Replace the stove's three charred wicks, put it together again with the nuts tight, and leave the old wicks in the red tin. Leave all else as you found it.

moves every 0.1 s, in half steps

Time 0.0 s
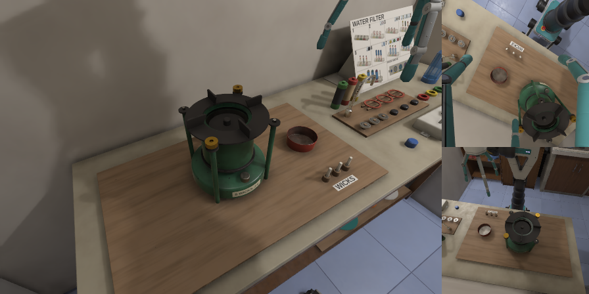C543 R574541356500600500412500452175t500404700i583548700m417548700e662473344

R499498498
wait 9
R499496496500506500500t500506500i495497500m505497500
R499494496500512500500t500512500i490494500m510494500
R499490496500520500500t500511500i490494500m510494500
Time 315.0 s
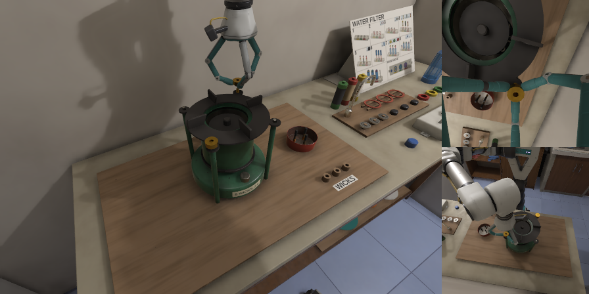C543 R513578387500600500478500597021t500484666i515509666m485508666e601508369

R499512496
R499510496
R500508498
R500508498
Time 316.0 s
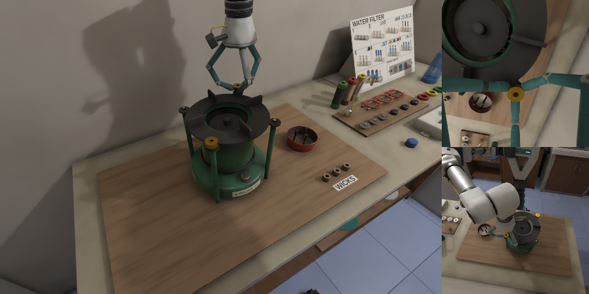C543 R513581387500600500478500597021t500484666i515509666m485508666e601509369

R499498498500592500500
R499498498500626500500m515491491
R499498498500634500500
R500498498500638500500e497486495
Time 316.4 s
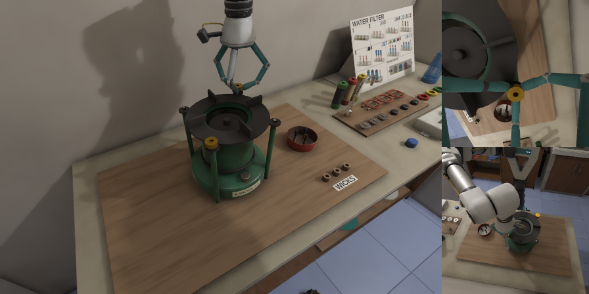C543 R513581387500600500539500592020t500484666i515508666m486509666e600507368

R500498500500638500500
R500498500500638500500
R500498498500638500500
R500498498500638500500
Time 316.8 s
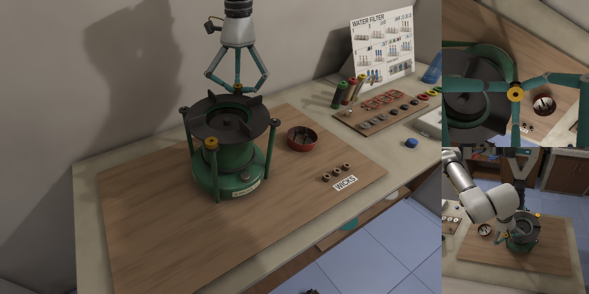C543 R513581387500600500594500534020t500484666i515507666m486509666e600504368

R500498498500638500500
R500496498500638500500i484493491m514490491e496482493
R500496498500638500500
R500496498500638500500
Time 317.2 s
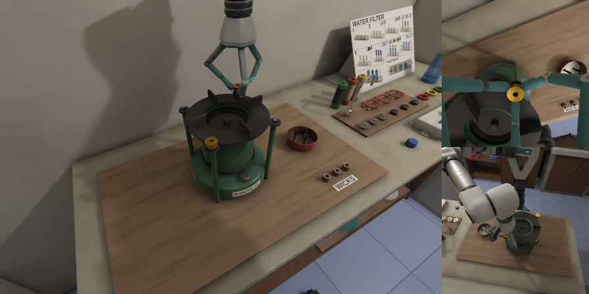C543 R513581387500600500589500454020t500484666i515508666m486508666e600501366

R500496498500638500500
R500498498500638500500
R501498496500640500500e492480490
R501496496500640500500
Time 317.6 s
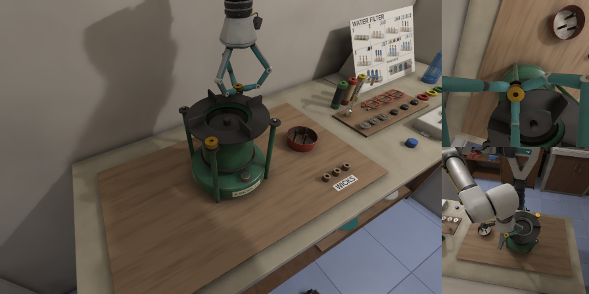C543 R513581388500600500527500404020t500484666i515508666m486508666e599498365

R501496496500638500500
R500496498500638500500
R501496496500638500500e491494496
R499496496500638500500
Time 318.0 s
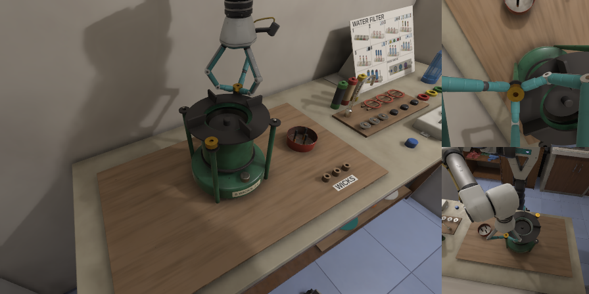C543 R513581388500600500447500415020t500484666i515508666m485508666e598494363

R499496498500638500500
R499496498500638500500
R499496498500630500500
R499496498500592500500
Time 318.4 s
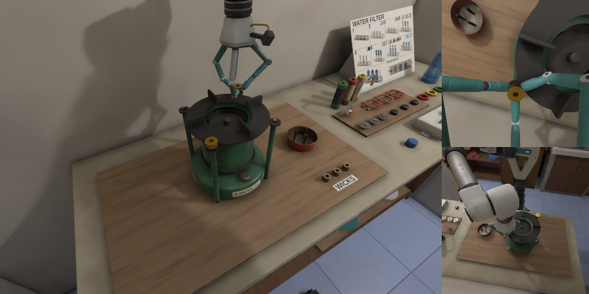C543 R513581388501600500402500481020t500484666i515508666m486508666e597492361

R499496498500548500500
hold
R499496498502504500500
hold
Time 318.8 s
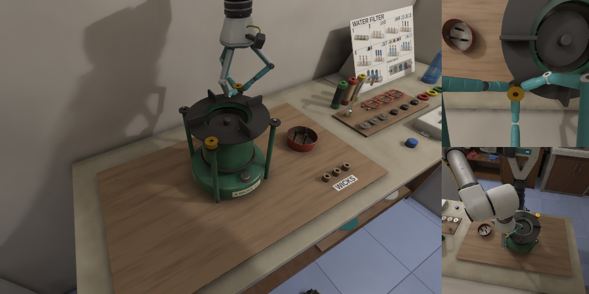C543 R513581388500600500400500502020t500484666i515508666m486508666e597491361

hold
hold
R499496498498498500500t500509495i488495494m511493494
R499496498498494500500t500503498i495498498m504497498
